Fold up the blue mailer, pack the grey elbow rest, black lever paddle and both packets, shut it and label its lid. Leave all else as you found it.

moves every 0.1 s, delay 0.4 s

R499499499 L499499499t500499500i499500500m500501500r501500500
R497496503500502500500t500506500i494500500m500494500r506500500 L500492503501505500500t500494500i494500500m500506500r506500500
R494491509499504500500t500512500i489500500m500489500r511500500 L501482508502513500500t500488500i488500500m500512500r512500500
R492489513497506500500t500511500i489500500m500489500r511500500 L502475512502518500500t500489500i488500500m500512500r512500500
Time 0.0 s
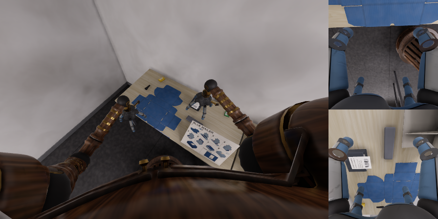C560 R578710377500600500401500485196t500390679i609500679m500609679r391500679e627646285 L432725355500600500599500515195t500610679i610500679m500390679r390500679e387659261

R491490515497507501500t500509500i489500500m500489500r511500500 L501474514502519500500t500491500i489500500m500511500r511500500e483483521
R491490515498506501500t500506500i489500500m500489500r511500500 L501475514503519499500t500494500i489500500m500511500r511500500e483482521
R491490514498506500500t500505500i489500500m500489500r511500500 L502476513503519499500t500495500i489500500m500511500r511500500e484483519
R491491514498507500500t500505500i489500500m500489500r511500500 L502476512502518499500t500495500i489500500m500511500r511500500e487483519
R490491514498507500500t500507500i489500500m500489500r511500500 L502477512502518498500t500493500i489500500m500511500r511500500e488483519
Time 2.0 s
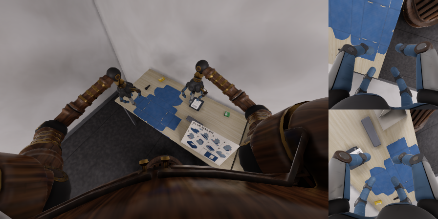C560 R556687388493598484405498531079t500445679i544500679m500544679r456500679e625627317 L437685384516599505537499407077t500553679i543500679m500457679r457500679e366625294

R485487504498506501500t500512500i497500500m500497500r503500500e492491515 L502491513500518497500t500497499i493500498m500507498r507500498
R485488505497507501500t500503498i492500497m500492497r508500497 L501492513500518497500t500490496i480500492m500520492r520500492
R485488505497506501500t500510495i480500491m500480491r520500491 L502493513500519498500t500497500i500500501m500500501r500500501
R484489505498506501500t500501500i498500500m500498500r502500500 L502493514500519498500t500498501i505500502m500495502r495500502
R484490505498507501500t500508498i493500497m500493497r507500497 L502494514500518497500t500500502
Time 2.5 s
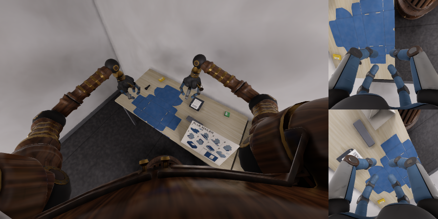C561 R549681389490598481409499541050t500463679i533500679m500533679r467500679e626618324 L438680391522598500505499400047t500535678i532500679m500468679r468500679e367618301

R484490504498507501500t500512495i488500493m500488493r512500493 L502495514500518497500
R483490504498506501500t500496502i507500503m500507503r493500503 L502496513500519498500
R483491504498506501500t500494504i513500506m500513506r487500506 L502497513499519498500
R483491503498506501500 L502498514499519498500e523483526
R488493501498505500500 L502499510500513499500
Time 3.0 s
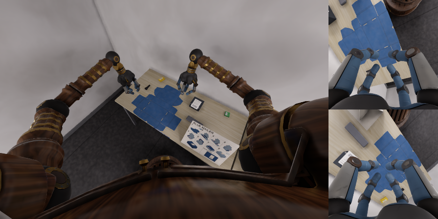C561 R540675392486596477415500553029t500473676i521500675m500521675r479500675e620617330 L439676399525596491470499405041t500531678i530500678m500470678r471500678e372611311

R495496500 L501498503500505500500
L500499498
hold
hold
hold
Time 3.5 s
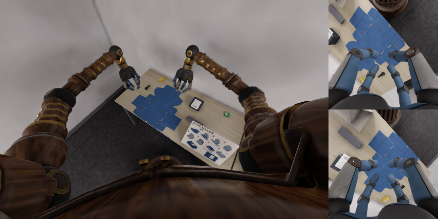C561 R532671394483595475421502561042t500470679i531500679m500531679r469500679e614616334 L440676406524595481442498418041t500530678i530500679m500470679r470500679e381604322

hold
R499499498 L499500498
hold
hold
L500498498
B500502499
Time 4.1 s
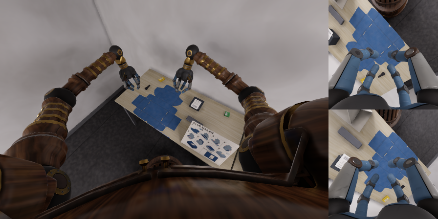C561 R532671394483595475421502561042t500469679i531500679m500531679r469500679e614616335 L440676406524595481443498418041t500530678i530500679m500470679r470500679e381605322

B500507495
B501513490
B501520485
L497500498 B502527481
B502534477
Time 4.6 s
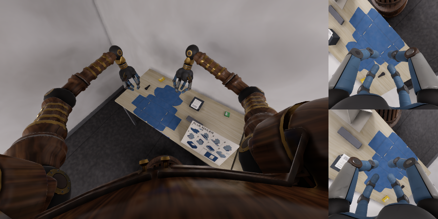C561 R532671394483595475421502561042t500469679i531500679m500531679r469500679e614616335 L440676406524595481443498418041t500530678i530500679m500470679r470500679e381605322

B503539473
B503544468
B504549464
B504553461
B505557459
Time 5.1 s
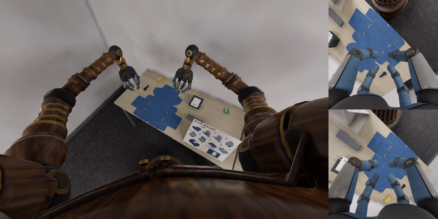C561 R531671394483595475421502561042t500470679i531500679m500531679r469500679e613616335 L439676405524595481443498418041t500530678i530500679m500470679r470500679e380605322

B505561457
B506564455
B506565453
B506566452
B506567451
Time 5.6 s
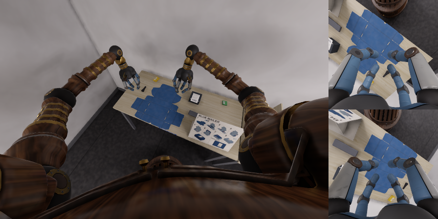C561 R531671394483595475421502561042t500470679i531500679m500531679r469500679e612616333 L440676406524595481443498418041t500530678i530500679m500470679r470500679e378605324

B506568451
B506567451
B506566453
B506564454
B505561456
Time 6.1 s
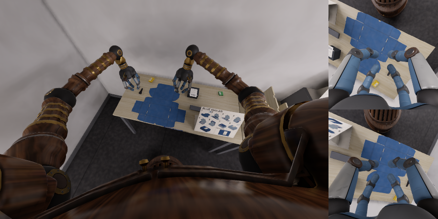C561 R532671394483595475421502561042t500470679i531500679m500531679r469500679e614616335 L440676406524595481443498418041t500530678i530500679m500470679r470500679e381605323

B505557458
B505554461
B504550464
B503545468
B503539472
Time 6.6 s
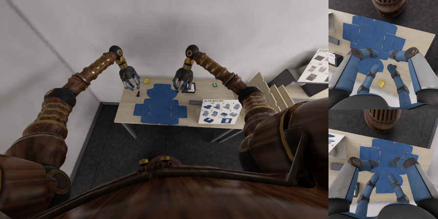C561 R532671394483595475421502561042t500470679i531500679m500531679r469500679e615616335 L440676406524595481443498418041t500530678i530500679m500470679r470500679e382605323

B502534476
B502528480
B501521484
B501514489
B500508494
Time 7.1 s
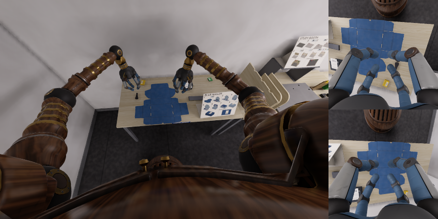C561 R532671394483595475421502561042t500470679i531500679m500531679r469500679e614616334 L440676406524595481443499418041t500530678i530500679m500470679r470500679e381605323

hold
hold
hold
hold
hold
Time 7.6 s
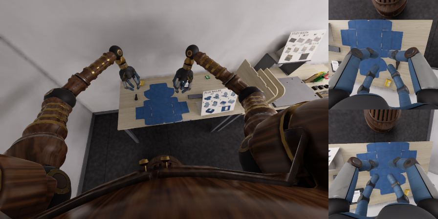C561 R532671394483595475421502561042t500470679i531500679m500531679r469500679e615616335 L440676405524595481443498418041t500530678i530500679m500470679r470500679e382605322

hold
Le503495504
Le499485506
Le497477508
Le498474510
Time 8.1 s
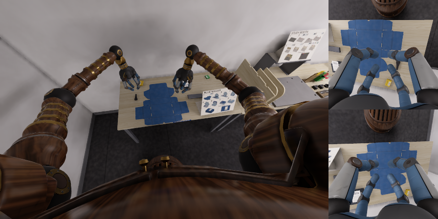C561 R532671394483595475421502561042t500470679i531500679m500531679r469500679e614616335 L440676405524595481443498418041t500530678i530500679m500470679r470500679e381605322

Le499474509
Le501475509
Le502475509
Le504475510
Le505476509
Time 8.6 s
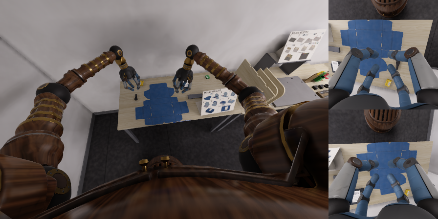C561 R532671394483595475421502561042t500470679i531500679m500531679r469500679e614616335 L440676405524595481443498418041t500530678i530500679m500470679r470500679e378596324

Le507480509
hold
hold
hold
hold
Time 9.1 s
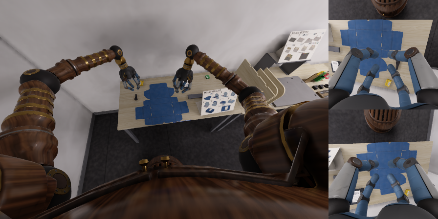C561 R532671394483595475421502561042t500470679i531500679m500531679r469500679e614616335 L440676405524595481443498418041t500530678i530500679m500470679r470500679e377579328

R500500498 L500500498
R500504498e497503503 L500504498e505507503
R500508499e496508503 L500508498e505512503
R500512499e496513503 L500512499e505516503
R499516499e497516503 L499516499e505520503
R499521499e497520503 L500521499e505524503
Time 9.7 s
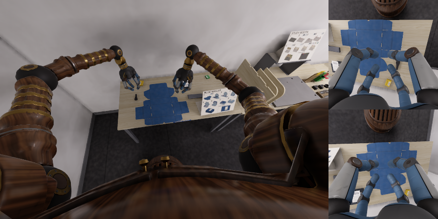C561 R532671394483595475421502561042t500470679i531500679m500531679r469500679e615617335 L440676405524595481443498418041t500530678i530500679m500470679r470500679e378579328

R500524499e496522502 L500524499e506526503
R500524498e496522501 L500524498e506526503
R500521498e497520502 L500521498e505523503
R500519498e497519503 L499518498e504522503
R500518498e497519503 L499518499e505523503
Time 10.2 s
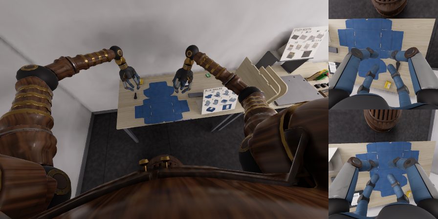C561 R532671394483595475421502561042t500470679i531500679m500531679r469500679e614616335 L440676406524595481443498418041t500530678i530500679m500470679r470500679e378579328

R499519499e496519503 L500519499e505524503
R499519499e496519503 L500519499e505523503
R500518499e497518503 L500518499e505521503
R500519499e497519503 L500519498e505522503
R500519498e497519503 L500519498e504523502
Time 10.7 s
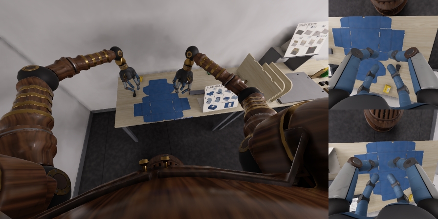C561 R532672394483595475421502561042t500470679i531500679m500531679r469500679e614618335 L440678406524595481443498418041t500530678i530500679m500470679r470500679e378581329

R500519498e497520503 L499519499e505523502
R500518499e497519503 L499518499e505522503
R499520499e496520503 L500520498e505523503
R499519499e497519503 L500519498e505523502
R500519499e497519503 L500519499e505523503
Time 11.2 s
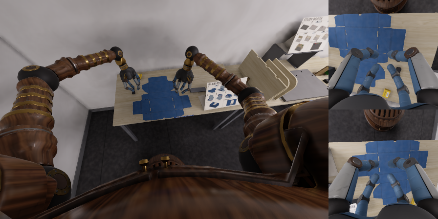C561 R532673394483595475421502561042t500470679i531500679m500531679r469500679e614617335 L440678405524595481443498418041t500530678i530500679m500470679r470500679e378580328

R500519499e497520502 L500519499e505523503
R500520498e497520502 L500520499e505523503
R500519498e497519503 L500519499e504523502
R500519499e497520503 L500519499e504523502
R500519499e497520503 L500520498e504524502
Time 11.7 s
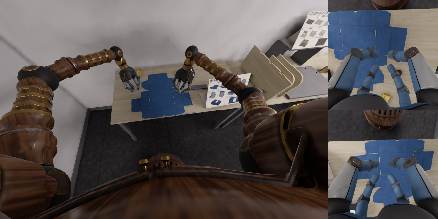C561 R532672394483595475421502561042t500470679i531500679m500531679r469500679e614617335 L440677406524595481443498418041t500530678i530500679m500470679r470500679e378579329

R499520499e497520503 L500520498e504524502
R500520499e497520503 L499520499e504524502
R500520499e497521502 L499520499e504523503
R500517499e497519503 L500517499e504521503
R499513498e498517504 L500513499e503519502
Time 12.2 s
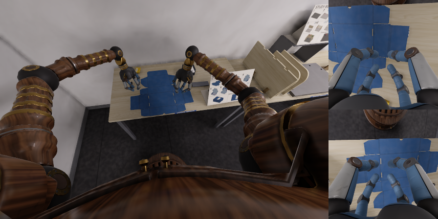C561 R532672394483595475421502561042t500470679i531500679m500531679r469500679e614618335 L440677406524595481443498418041t500530678i530500679m500470679r470500679e378581329

R500509499e498511503 L500509498e504514502
R500504499e497505502 L500504498
hold
hold
hold
